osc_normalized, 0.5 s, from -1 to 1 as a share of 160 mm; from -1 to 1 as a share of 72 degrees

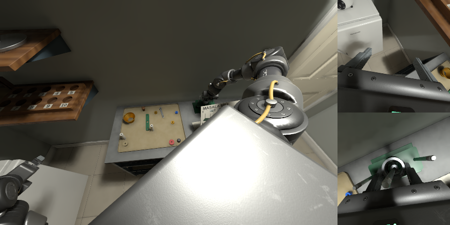R 390 -705 117, 26 -27 -93, -71 -70 1, 55. L 513 323 338, 69 21 -69, 29 -96 0, 110. Base. Head -41 54. Camera 107 -48 812, 45 -38 -81, -65 -76 0

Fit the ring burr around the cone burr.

[0.000, 0.000, -0.096, 0.000, 0.000, 0.000, 0.19, 0.000, 0.000, 0.000, 0.000, 0.000, 0.000, -1.00, 0.000, 0.000, 0.000, 0.000, 0.000]
